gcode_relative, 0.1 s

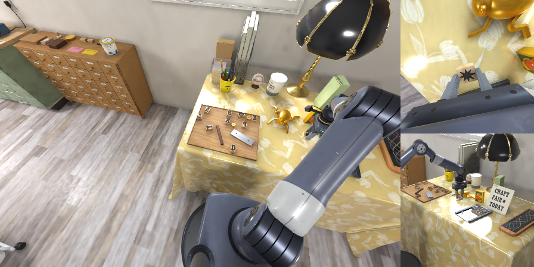R 587 -266 85, 1 0 -100, 98 -20 1, 41. Base. Camera 10 171 751, 54 15 -83, 26 -96 0

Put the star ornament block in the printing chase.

G91 G1 X-1.2 Y-27.1 Z-0.4 A-0.2 B0.0 C0.9 S35.0
